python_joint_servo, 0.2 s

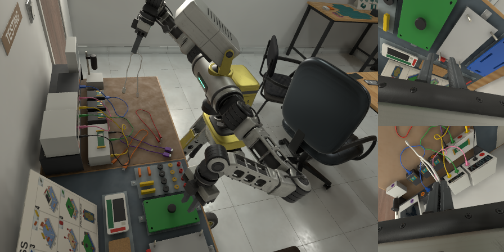R joints 124 52 -75 116 -69 99 -91, 365 -165 380, 39 17 -91, 26 92 28, 2. L joints 119 109 -98 128 -94 98 -147, 294 448 182, 25 7 -97, -26 97 0, 26. Torso joints 366. Base. Camera 523 797 902, -32 -65 -69, -94 30 15
right.servo_j([2.171, 0.904, -1.306, 2.024, -1.204, 1.732, -1.583])
right.gripper.move(0.002)
left.servo_j([2.073, 1.900, -1.706, 2.231, -1.635, 1.718, -2.558])
left.gripper.move(0.026)
torso.move(0.366)
base.move(0.000, 0.000, 0.000)

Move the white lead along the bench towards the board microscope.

right.servo_j([2.169, 0.961, -1.343, 2.001, -1.220, 1.828, -1.514])
right.gripper.move(0.000)
